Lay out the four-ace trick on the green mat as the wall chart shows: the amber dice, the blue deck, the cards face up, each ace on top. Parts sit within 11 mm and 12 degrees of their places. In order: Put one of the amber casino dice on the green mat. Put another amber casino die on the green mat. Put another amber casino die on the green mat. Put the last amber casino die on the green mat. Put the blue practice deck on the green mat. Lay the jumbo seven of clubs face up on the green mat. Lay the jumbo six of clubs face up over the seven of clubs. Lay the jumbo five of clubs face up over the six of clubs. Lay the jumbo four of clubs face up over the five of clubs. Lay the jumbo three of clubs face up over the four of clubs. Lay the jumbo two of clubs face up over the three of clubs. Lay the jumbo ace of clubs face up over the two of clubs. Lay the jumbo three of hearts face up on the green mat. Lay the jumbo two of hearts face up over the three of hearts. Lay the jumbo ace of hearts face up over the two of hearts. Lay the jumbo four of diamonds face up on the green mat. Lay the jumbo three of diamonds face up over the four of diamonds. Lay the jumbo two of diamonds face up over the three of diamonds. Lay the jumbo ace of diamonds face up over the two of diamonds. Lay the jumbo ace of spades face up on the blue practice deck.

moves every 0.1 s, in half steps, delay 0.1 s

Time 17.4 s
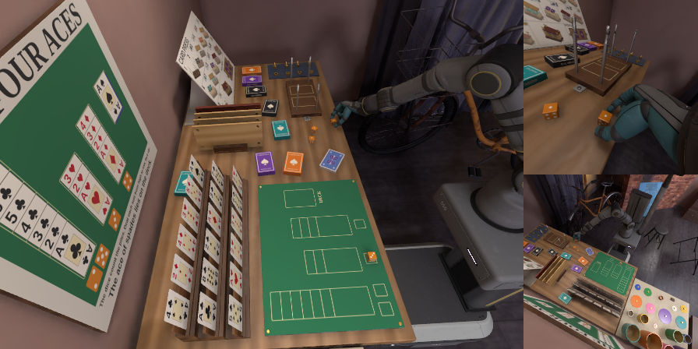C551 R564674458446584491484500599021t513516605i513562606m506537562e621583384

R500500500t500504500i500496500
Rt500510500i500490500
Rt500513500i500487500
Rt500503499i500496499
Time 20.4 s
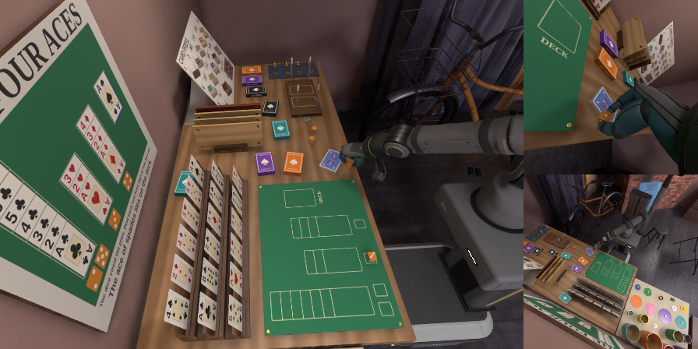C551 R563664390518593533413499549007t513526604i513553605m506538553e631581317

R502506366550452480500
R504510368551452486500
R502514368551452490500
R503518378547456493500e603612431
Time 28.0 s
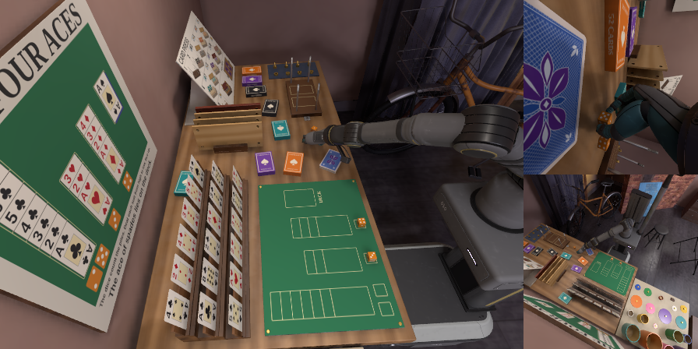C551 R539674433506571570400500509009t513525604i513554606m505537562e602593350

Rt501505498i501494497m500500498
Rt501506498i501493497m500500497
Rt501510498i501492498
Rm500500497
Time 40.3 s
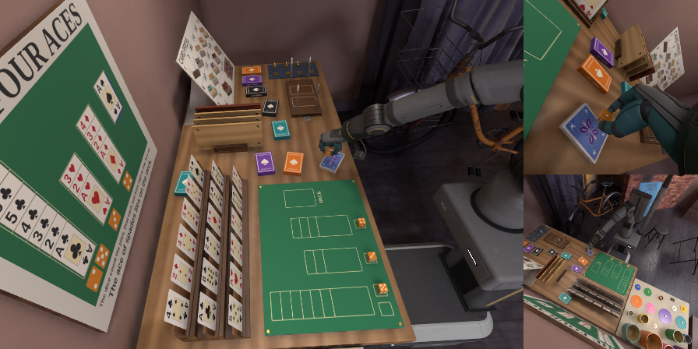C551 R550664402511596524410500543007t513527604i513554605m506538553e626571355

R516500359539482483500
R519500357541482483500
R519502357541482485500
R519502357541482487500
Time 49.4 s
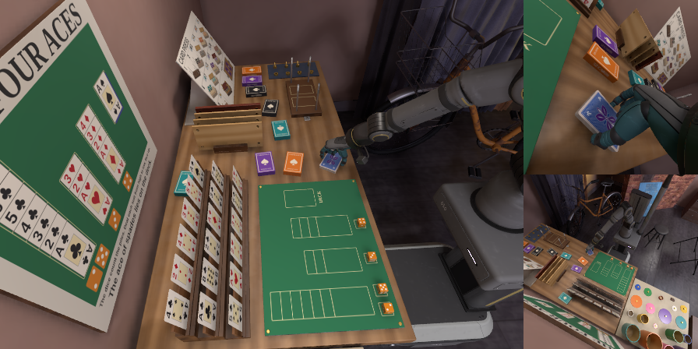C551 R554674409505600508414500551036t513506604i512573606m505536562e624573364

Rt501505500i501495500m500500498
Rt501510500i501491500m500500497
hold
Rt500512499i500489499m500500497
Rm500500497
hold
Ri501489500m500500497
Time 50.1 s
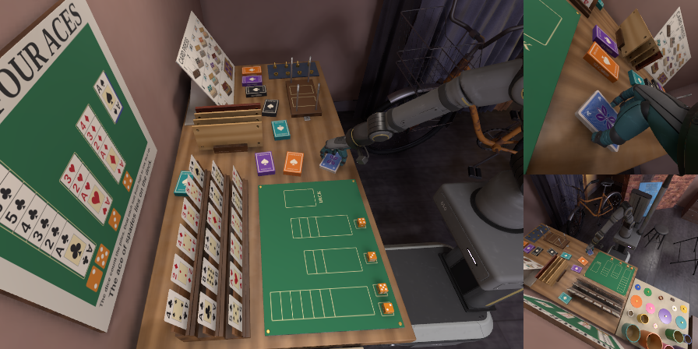C551 R554674409505600508414500551034t513508605i512572605m505537558e624573364

hold
hold
R498488500m500500498
R496476496500504500500
R483460481500516500500
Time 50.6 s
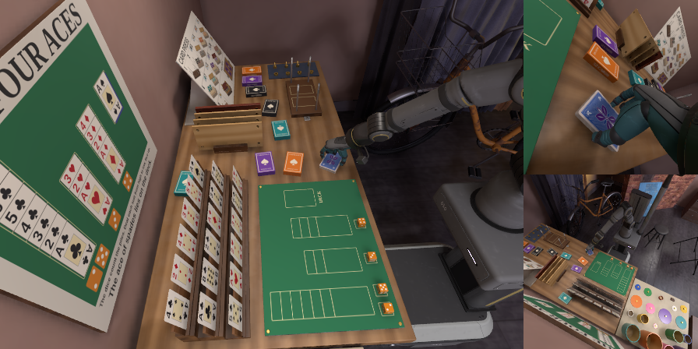C551 R554673409505600508414500551034t513508604i513573605m505537555e624573364

R469452462500530500500t500510499m500501498
R448456438500546500500
R434466421500560500500
R422480410500568500500
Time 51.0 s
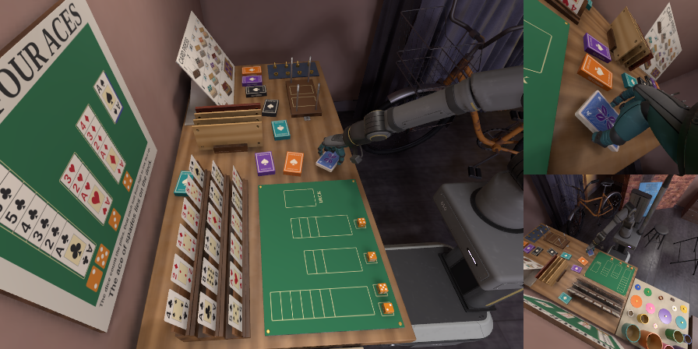C551 R547666401506600506427501568035t512508604i513572605m505538553e621574350

R419490406502572500500
R419500404502572500500
R421508406502570500500
R430518415500564500500
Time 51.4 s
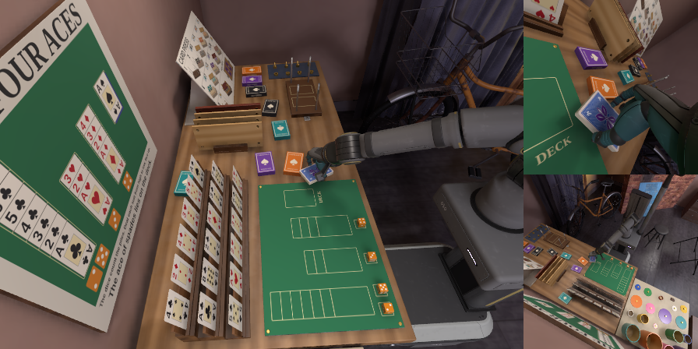C551 R533664384508600503464500593035t512508604i513572605m505538553e608588338

R445526430500554500500
R465530455500534500500
R482532477500518500500
R492526493
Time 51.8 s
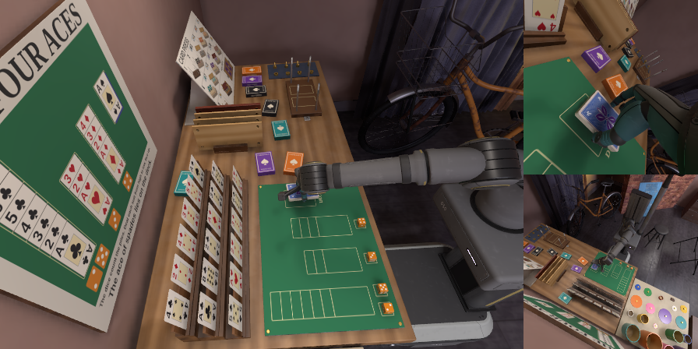C551 R523669372509600501494499600035t512508604i513572605m505538553e599604337

R498520498t501508500i501492500
Rt500503500i500497500
Rt500499500i500501500
Rt500499500
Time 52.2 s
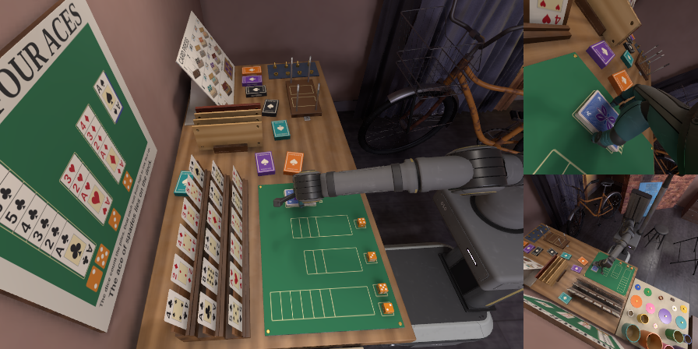C551 R523672371509600501496500600037t513506604i513574605m505538553e598606337

Rt500498500i500502500
Rt500498500i500502500
Rt500493500i500506500m500500502
Rt500492500i500507500m500499505
Ri500505500m500498506
Rm500499506
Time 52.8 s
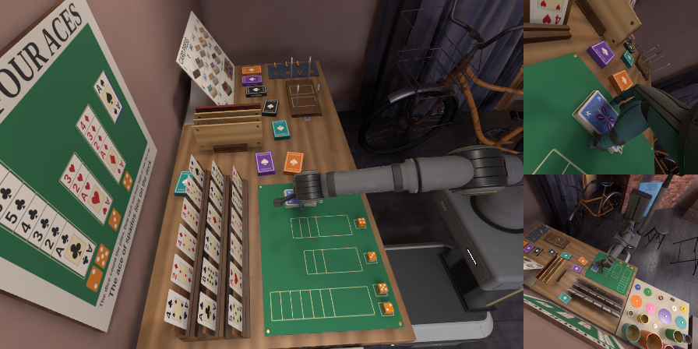C551 R523672371509600501496500600048t512498604i513581605m505536557e598606337

Rm500500505
hold
hold
R500482500m500500501
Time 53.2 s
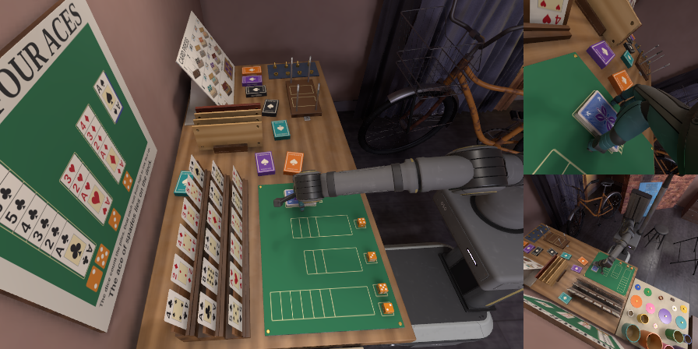C551 R523672371509600501496500600049t512497604i513581605m505536561e598606337

R500462500
R500426500
R500400500
R500398502
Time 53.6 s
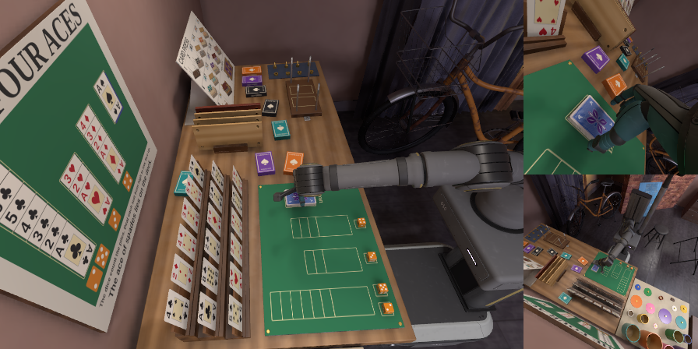C551 R523661371509600501496500600049t512497604i513581605m505536562e600602338

R500418502
R500452502
R500478502
hold
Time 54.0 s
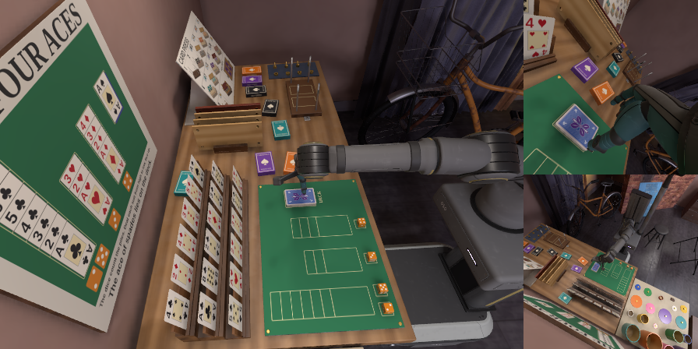C551 R523650371509600501496500600049t512497604i513581605m505536562e601599339

hold
hold
B502503500
B509510500
B519519500
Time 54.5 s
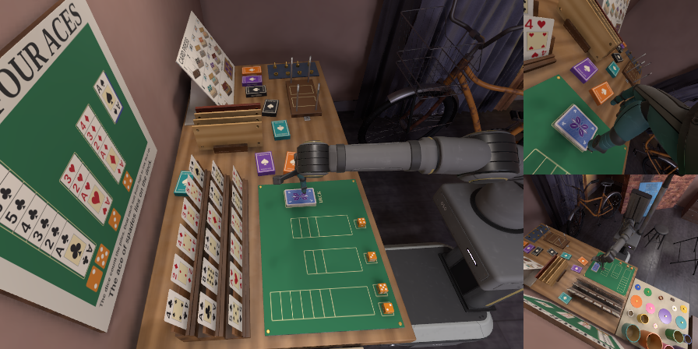C551 R522650371509600501496500600049t512497604i513581605m505536562e599599338

B529529500
B536537500
B541542499
B543543499
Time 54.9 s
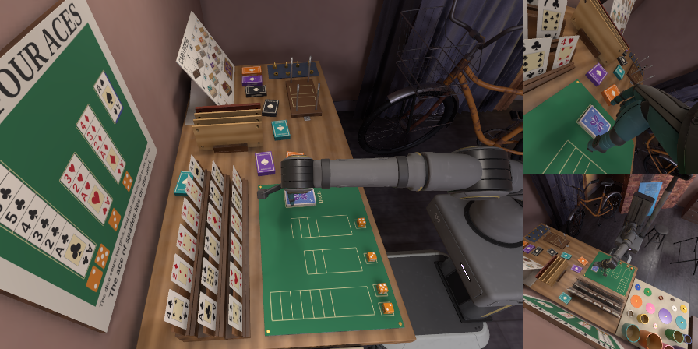C551 R510650357509600501496500600049t512497604i513581605m505536562e586599322

B542542500
B538539500
B532533500
B524524500
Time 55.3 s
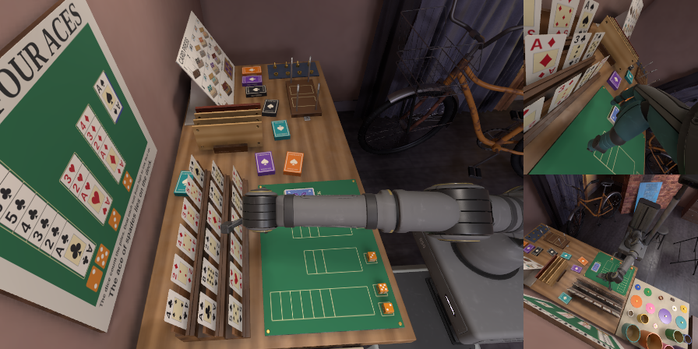C551 R493650339509600501496499600049t512497604i513581605m505536562e570599305

B514514500
hold
hold
hold
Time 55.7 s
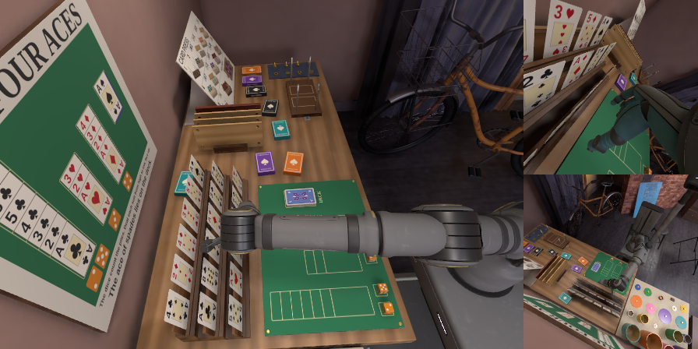C551 R488650334509600501496500600049t512497604i513581605m505536562e567599302

hold
hold
hold
R503494514500496504500
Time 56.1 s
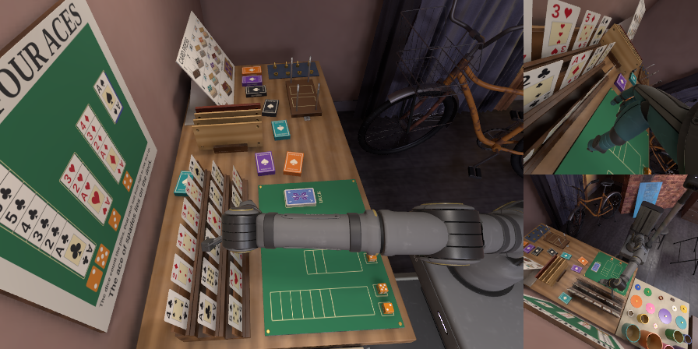C551 R489650334509600501496500600049t512497604i513581605m505536562e567599302

R506490530499490508500
R510480557499484516500
R512472581496478524500t500503500i500498500
R518464606494470532500t500506500i500496500
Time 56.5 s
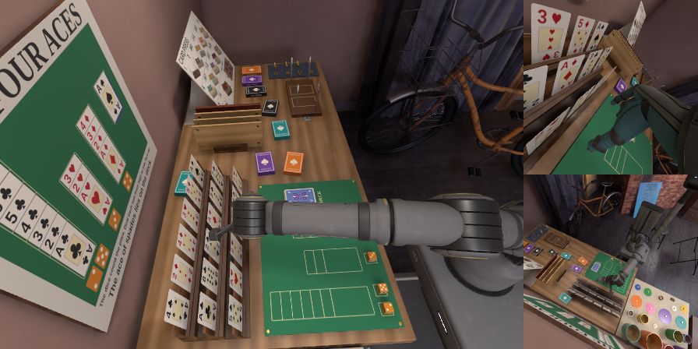C551 R490647343500600500487500599049t513497604i513581606m505536562e572590302

R521460622491466535500i500496500
R519462628489464537500t500501500i499500500
R511466627487466539500t500505500i500495500
R499474620485468543500t500501500i500499500
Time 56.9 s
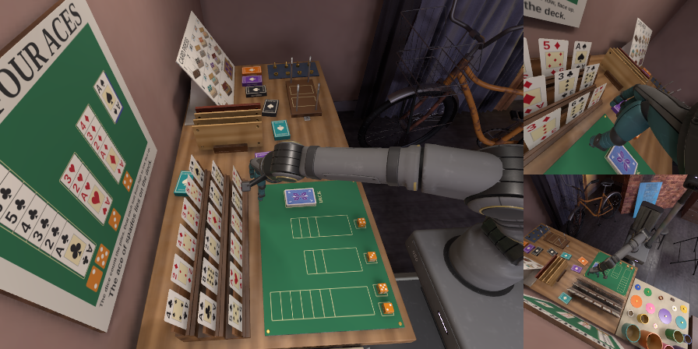C551 R492640365479597491465501594042t513502604i512578606m505536562e583577313

R490482616481470545500t500503500i500498500
R478490605478474549500t500499500
R471496594476482550500
R475502572474494548500
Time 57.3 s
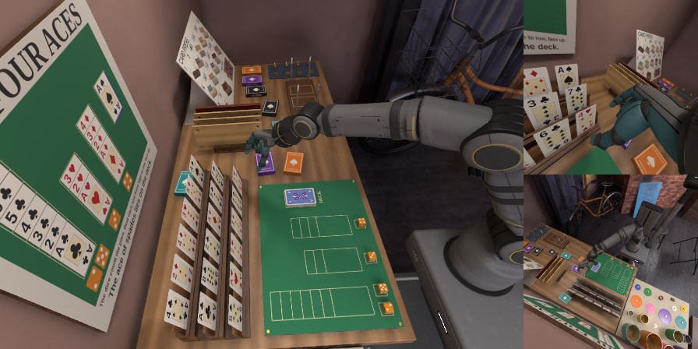C551 R488638383455585474450500587040t513504604i512576606m505536562e588576334

R480506549475504546500
R493510520477518544500
R500516496479532543500
R508518476483540541500
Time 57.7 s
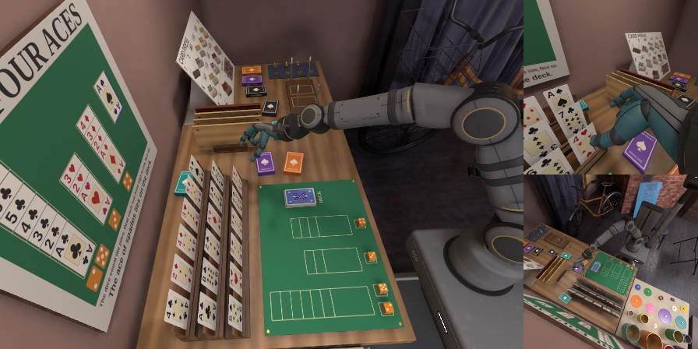C551 R486640389431565469458499591040t512503604i512576606m505536562e596580350

R510516469485544539500
R504510466489542541500
R492510467491538541500
R472514472493532540500
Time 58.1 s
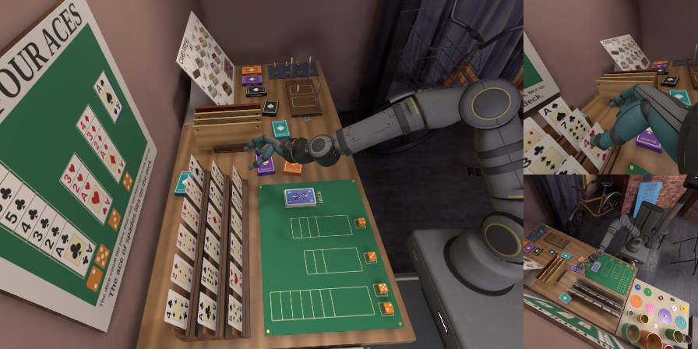C551 R486642384411544486484500599040t512503604i512576606m505536562e602588363

R454520477495524536500
R439522484498514530500
R435522489498506524500
R444516494499502516500
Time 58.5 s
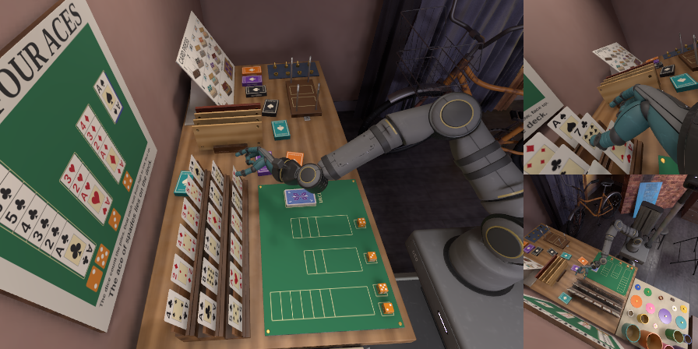C551 R476645381403525495495500600040t512503604i512576606m505536562e592600366

R460510497499500510500
R480504501
R492502499
R498500500
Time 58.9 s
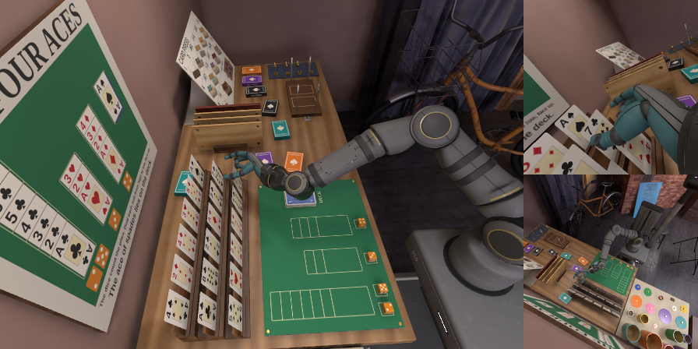C551 R471646380402521495495500600040t512503604i512576606m505536562e588604366

hold
hold
R480508499
R460518497
R448520496
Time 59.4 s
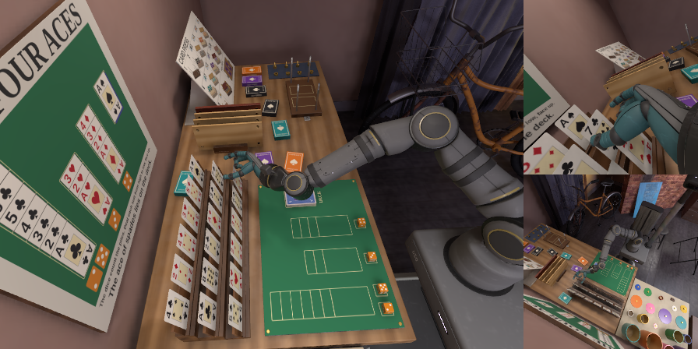C551 R469647380402521495495500600040t512503604i512576606m505536562e585607365

R452514497t500503500i500499500
R462508497t500508500i500493500
R470506498t500511500i500490500
R478504498t500501500i501500500
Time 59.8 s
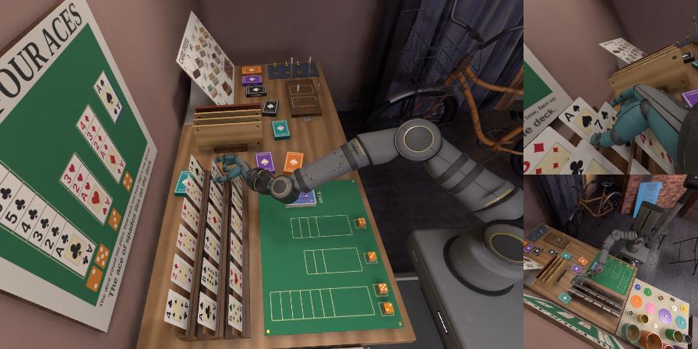C551 R461650380402521495495500600034t512507604i512572606m505536562e579612361

R482502499t500502500i500499500m500500499
R488502499m500500498
Rt500504500i500496500m500500497
hold
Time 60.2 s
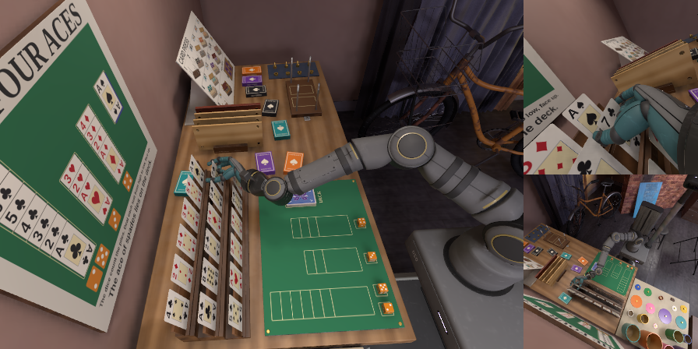C551 R458650380402521495495500600031t512510605i512570606m505536561e577613360

Rt500504500i500496500m500500498
Rm500500498
Rt500504500i500496500
hold
R500496500
R498482500
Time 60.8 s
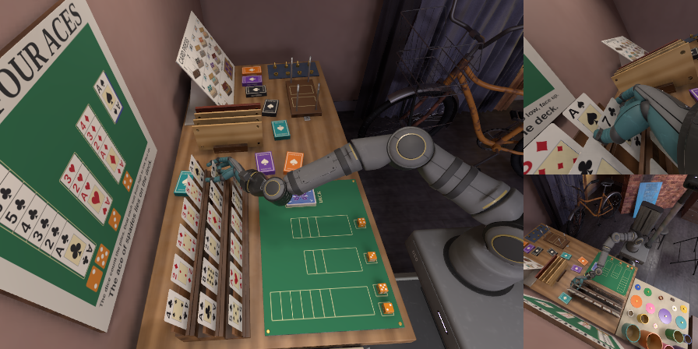C551 R458650380402521495495500600028t512512605i512568606m505536557e577613360

R494462500
R490428499500500496500
R488400499501500490500
R494378494501500482500e512432477
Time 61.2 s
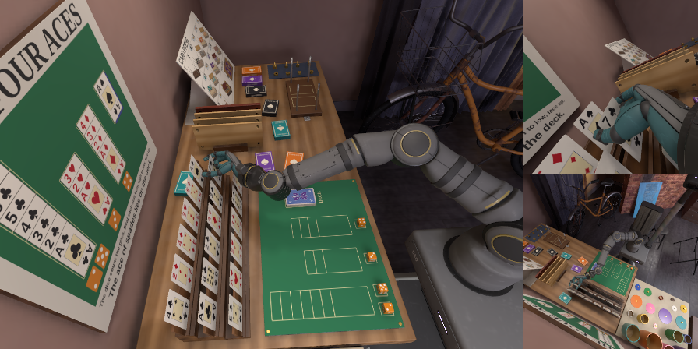C551 R456639380403524495495500600028t512512605i512568606m505536557e578607358

R503376482502500476500
R523404454502498470500
R544440423502498468500
R563480398503500464500
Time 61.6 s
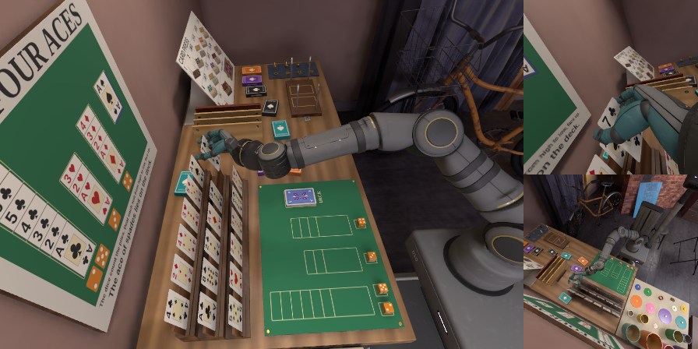C551 R460622372408540495494500600028t512512605i512568606m505536557e582593353

R574506385501502464500
R575530381501500462500e526452470
R571550383501500462500e512468473
R564566386503500462500e498484474
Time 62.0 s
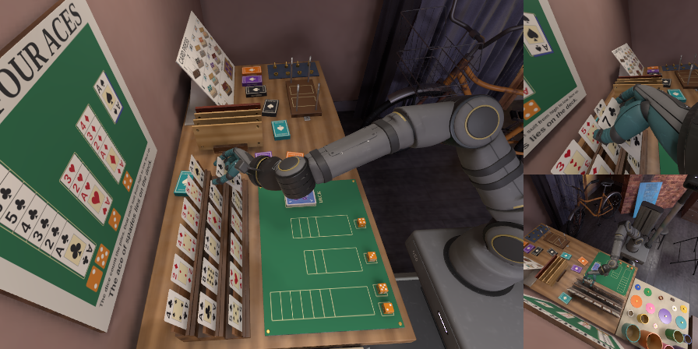C551 R473626351419559496495500600028t512512605i512568606m505536557e588583347

R560576386503502462500
R558582388503502462500
R558582388501500462500
R558582388501500464500
